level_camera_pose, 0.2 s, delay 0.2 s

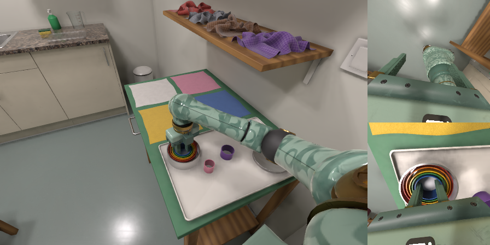R -3 524 420, 0 100 -1, 84 0 54, 30. L -321 464 11, 0 100 1, 84 -1 54, 110. Base. Head -33 42. Camera 1378, 0 67 74, 100 0 0
R499631355500600499584500554030 L420616253500600501584499554110 B500500500 E500500

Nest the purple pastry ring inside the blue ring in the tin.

R499629355500600499584500554024
